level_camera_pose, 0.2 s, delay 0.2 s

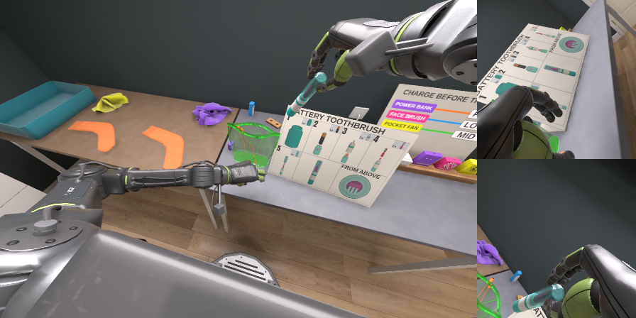R 162 153 325, -7 87 48, -23 -48 85, 17, tips 14 30 124, 23 60 125, 6 62 126, -10 43 56, -22 42 51. L 56 536 313, 30 89 34, -92 37 -13, 50, tips 15 -14 124, 23 -79 126, 7 -79 125, -10 -40 66, -21 -39 60. Base. Camera 617, 0 79 62, 100 0 0
R541538331493587548477452585017t500500500i500500500m500500500r500500500l500500500 L514634328530589534408537487050t500500500i500500500m500500500r500500500l500500500 B500500500

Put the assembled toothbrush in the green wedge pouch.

R541538331493587548477452584002t503521493i499491497m499487494l501499501 Li501500500r500499500 B500512500
